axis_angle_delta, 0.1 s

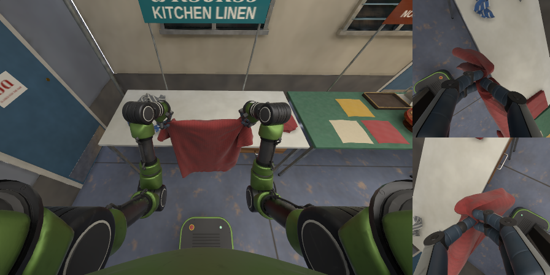R 560 -198 1252, 33 -4 -94, -81 -53 -26, 0, tips 0 -18 142, 12 -6 143, -12 -7 143. L 563 193 1253, 33 5 -94, 81 -53 25, 0, tips 0 6 144, 12 -5 148, -12 -12 144. Base. Head 0 55. Camera 105 -1 1773, 57 0 -82, 0 -100 0

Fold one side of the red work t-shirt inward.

right position: 0.1 0.0 0.0; thumb: 0.0 2.3 -1.1; index: 0.0 -1.6 -1.0; middle: 0.0 -1.7 -1.1
left position: 0.1 0.0 0.0; rotation: -0.11 0.98 0.16 0.1; thumb: 0.0 -1.2 -0.6; index: 0.0 1.7 -0.9; middle: 0.0 0.1 -0.1
base: 0.0 0.0 0.0
head: 0.0 -0.2
